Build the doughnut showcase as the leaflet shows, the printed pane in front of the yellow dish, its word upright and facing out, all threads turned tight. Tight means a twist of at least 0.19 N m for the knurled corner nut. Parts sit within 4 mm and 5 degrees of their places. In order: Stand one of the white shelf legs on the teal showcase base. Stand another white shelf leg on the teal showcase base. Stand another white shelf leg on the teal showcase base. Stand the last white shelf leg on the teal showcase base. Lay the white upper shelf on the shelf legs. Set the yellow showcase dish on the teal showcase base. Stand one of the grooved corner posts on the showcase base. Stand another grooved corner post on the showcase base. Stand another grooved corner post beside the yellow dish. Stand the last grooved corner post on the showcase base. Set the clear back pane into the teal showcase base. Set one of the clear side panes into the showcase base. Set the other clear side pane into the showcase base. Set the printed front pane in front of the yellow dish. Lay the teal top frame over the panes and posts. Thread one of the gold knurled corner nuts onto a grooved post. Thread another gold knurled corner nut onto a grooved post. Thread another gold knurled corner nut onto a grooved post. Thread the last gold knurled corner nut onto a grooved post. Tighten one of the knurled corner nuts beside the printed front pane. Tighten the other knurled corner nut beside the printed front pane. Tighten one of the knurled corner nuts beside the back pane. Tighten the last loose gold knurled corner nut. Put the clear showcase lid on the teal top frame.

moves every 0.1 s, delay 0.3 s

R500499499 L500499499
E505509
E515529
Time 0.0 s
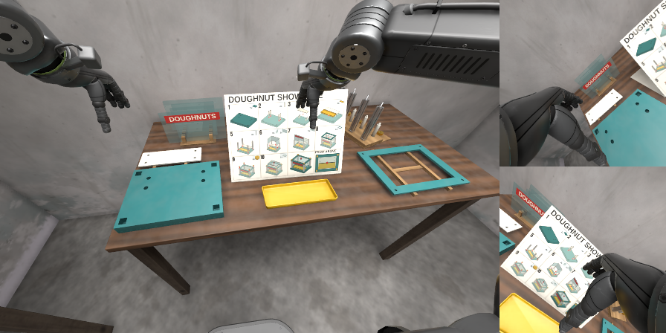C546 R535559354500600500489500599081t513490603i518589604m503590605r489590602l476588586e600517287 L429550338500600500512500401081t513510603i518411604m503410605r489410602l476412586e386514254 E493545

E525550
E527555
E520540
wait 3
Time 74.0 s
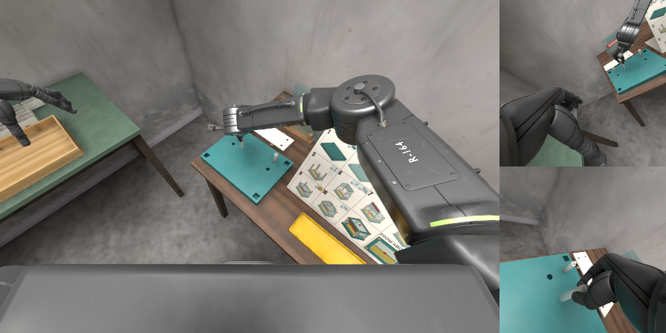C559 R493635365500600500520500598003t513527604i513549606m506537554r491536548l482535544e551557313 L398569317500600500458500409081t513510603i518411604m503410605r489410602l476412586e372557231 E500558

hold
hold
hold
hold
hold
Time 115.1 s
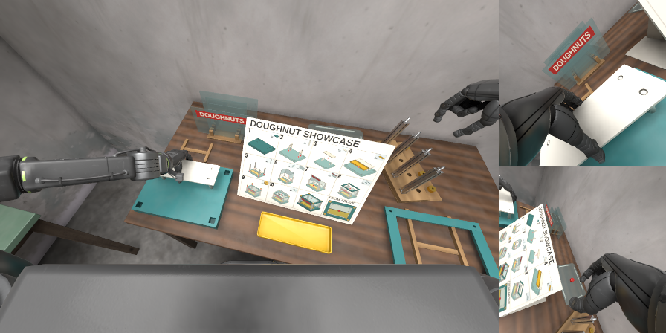C559 R601569318500600500458500591018t512518605i513561606m505536562r492533555l482533550e629552230 L442642335499600501479501402076t512507604i517418605m504418605r490417602l477423591e382561276 E500558

hold
Lt500482503i500510501m500506500r500502500
Lt500494501i500503500m500502500r500501500
Lt500501500i500499500m500499500r500499500
Li500499500m500499500l500498500
Lt500501499i500498500m500498500r500498500l500498499
Lt500501499i500498500m500497500r500497500l500497499
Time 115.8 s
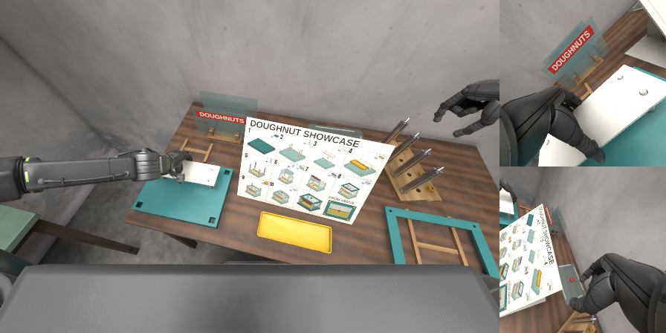C559 R601569318500600500458500591018t512518605i513561606m505536562r492533555l482533550e629552230 L442643335499600501479501402077t512507604i517418605m504418605r490417602l477423591e382561276 E500558

Lt500505498i500494499m500493500r500493500l500494497
Lt500509496i500490496m500489497r500489497l499487493
Lt500507497i500492496l499485491
Lt500503498i500496497l499488493
Li500497498l499492495
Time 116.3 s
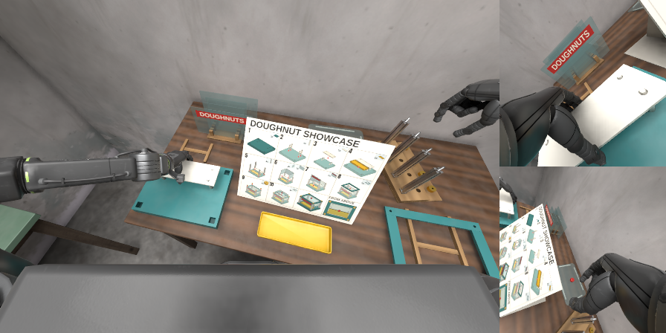C559 R601569318500600500458500591018t512518605i513561606m505536562r492533555l482533550e629552230 L442643335499600501479501402081t512510603i517413605m504413605r489413602l477421590e382561276 E500558

Lt502500500i500497498
Li500497498l500499499
Li500497498
L500498499t499500500i500497498
L500491499i501496498l499498498
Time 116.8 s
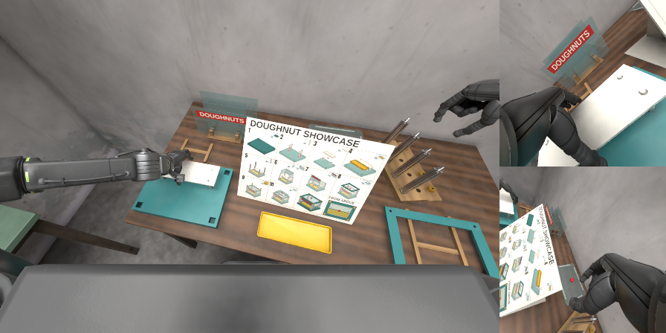C559 R601569318500600500458500591018t512518605i513561606m505536562r492533555l482533550e629552230 L442643335499600501479501402081t513516600i517408603m504404602r489404599l476407582e382561276 E500558

L500482499
L505474498500501500500
L513469496500502500500
L529472493500503500500i500497498
L543477490500504500500i500497498e513496522
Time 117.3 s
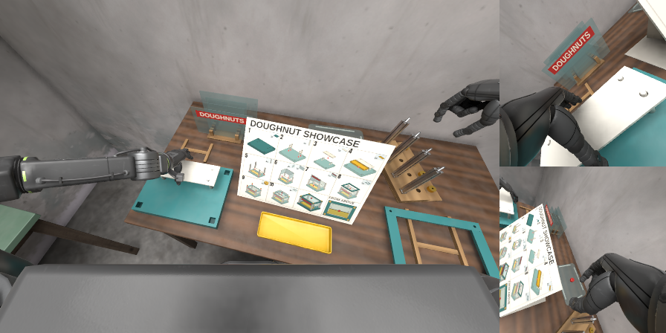C559 R601569318500600500458500591018t512518605i513561606m505536562r492533555l482533550e629552230 L442641335499600501479501402081t513516600i518408603m504404602r489404599l477408583e382560276 E500558

L554486488500505500500i500497498e522500533
L559492488500505500500i500497498
L559498487500505500500i500497498
L557501487500505499500i500497498
L548502489500504499500i500496498
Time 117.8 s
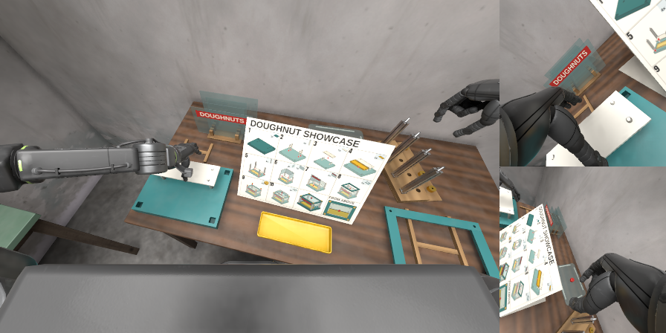C559 R602569318500600500458500591018t512518605i513561606m505536562r492533555l482533550e629552230 L454631332499600501475501403081t513516600i518408603m504404602r489404599l477408583e384558281 E500558

L536502491500504499500e528507523
L521501494e518503514
Le508501506
L502500498500500500500i500497498
Li500497498
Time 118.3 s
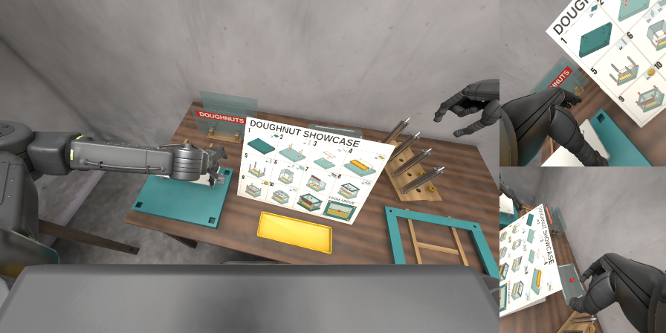C559 R601569317500600500458500591018t512518605i513561606m505536562r492533555l482533550e629552230 L476631328499600501469501405081t513516600i518408603m504404602r489404599l476408583e397562294 E500558

Li500497498
Li500497498
hold
Lt500499501i501498499m500501500r500507502
Lt500497502i502500500m501503501r500535500l501516507
Lt500495503i502502501m501505503r501558479l504546502
Lm502505503r502551461l506559479
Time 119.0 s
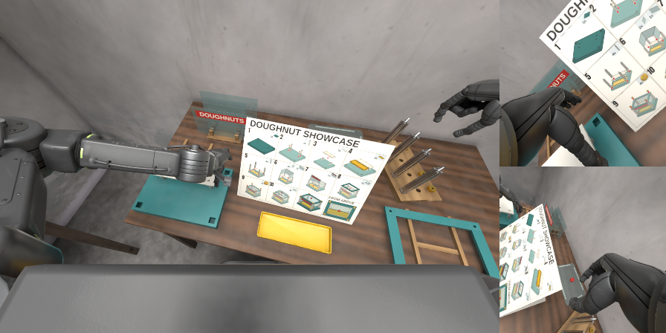C559 R601569318500600500458500591018t512518605i513561606m505536562r492533555l482533550e629552230 L478631327499600501468501405081t513516600i517408603m504404602r489404599l476407582e399563296 E500558

Lt500496501i501500500r501527458l504542462
Lr500507476
Lm500501500r501501491l500501486
Lr500500497l500500495
Ll500499498
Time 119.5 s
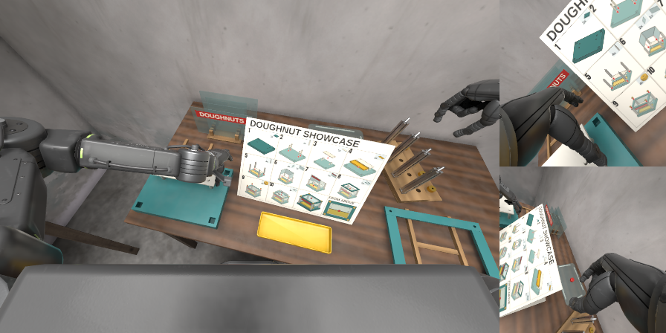C559 R601569318500600500458500591018t512518605i513561606m505536562r492533555l482533550e629552230 L478631327499600501468501405081t513512603i519411604m505409605r491464572l481462576e399563296 E500558

Lr500500499l501500498
B496498503
B487494510
Ll500500499 B474489519
B462483528
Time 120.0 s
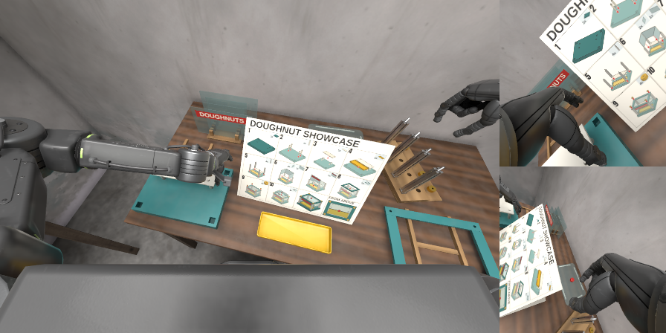C559 R601569317500600500458500591018t512518605i513561606m505536562r492533555l482533550e629552229 L478631327499600501468501405081t513510603i520411604m505411605r491466556l482467551e399563296 E500558

B452478536
B445474542
B442472544
B442473544
B446475541
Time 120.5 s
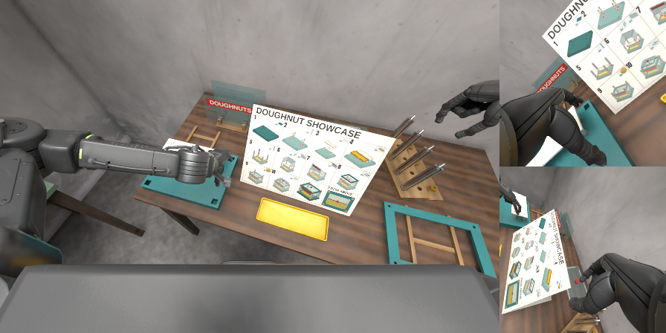C559 R602569317500600500458500591018t512518605i513561606m505536562r492533555l482533550e628552229 L478631326500600501468501405081t513510603i520411604m505411605r491466556l482468550e400563300 E500558

B453478536
B462482528
B474488519
B487495510
hold
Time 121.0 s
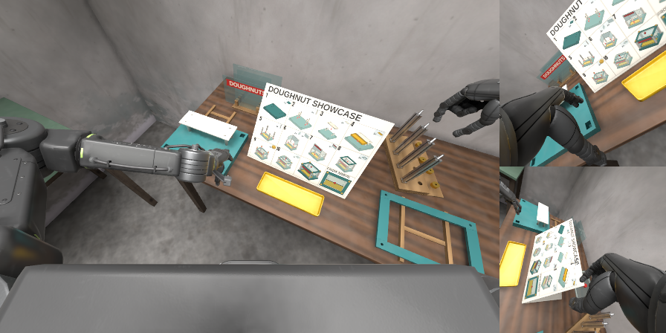C558 R601569318500600500458500591018t512518605i513561606m505536562r492533555l482533550e628552232 L478631328499600501468501405081t513510603i520411604m505411605r491466556l482468550e399563300 E500558

hold
hold
hold
hold
hold
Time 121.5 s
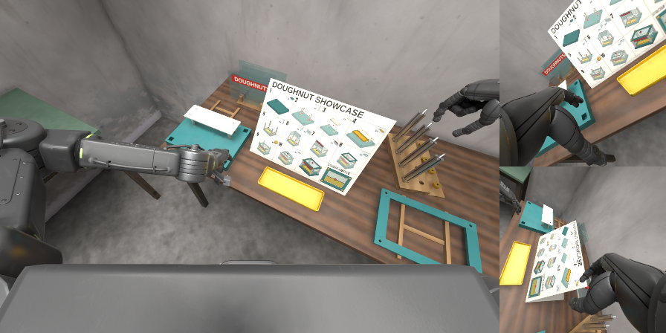C559 R601569318500600500458500591018t512518605i513561606m505536562r492533555l482533550e629552229 L478631327500600501468501405081t513510603i520411604m505411605r491466556l482468550e399563295 E500558

hold
hold
hold
hold
hold
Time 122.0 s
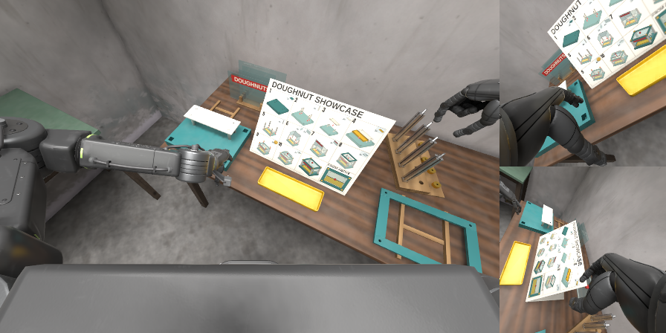C559 R601569318500600500458500591018t512518605i513561606m505536562r492533555l482533550e629552230 L478631327499600501468501405081t513510603i520411604m505411605r491466556l482468550e399563296 E500558

hold
hold
hold
hold
hold
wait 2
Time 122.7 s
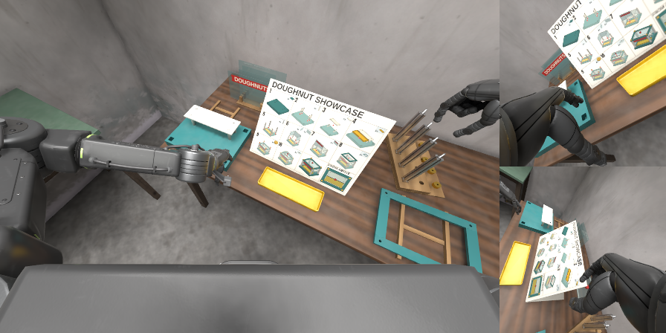C559 R601569318500600500458500591018t512518605i513561606m505536562r492533555l482533550e629552230 L478631327499600501468501405081t513510603i520411604m505411605r491466556l482468550e399563296 E500558

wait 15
L512502496500501500500t500489502i500505501m500505500
L527505493500502500500t500483502i500511501m500511500
L544509490500504500500t500483501i500512500m500512500
L554511489500505500500t500488500m500512500e547518524
L560513488500505500500t500489500i500507499m500512500e555518524
L562514487500505500500t500488500i500511500m500512500e558519521
L562515486500505499500t500488500i500513500m500512500e559520516
L562516486500505499500t500490500i500512500m500512500e559520511
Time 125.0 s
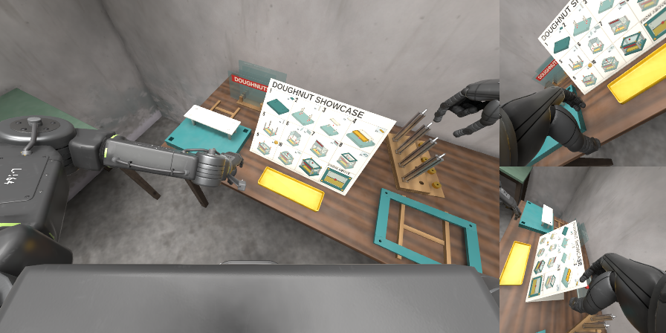C559 R601569318500600500458500591018t512518605i513561606m505536562r492533555l482533550e629552230 L490634325499600501465500406056t513493605i520425605m505423605r491467556l482468550e409567301 E500558

L561518487500505499500t500497500i500512500m500512500e558520506
L559521487500506499500t500497500i500505500m500505500e558521501
L555527488500506499500t500497500i500505500m500504500e553523496
L547532489501505499500t500496499i500501499m500502499e547523492
L532533493t501490497i500505499m500506498r500500498l501499499
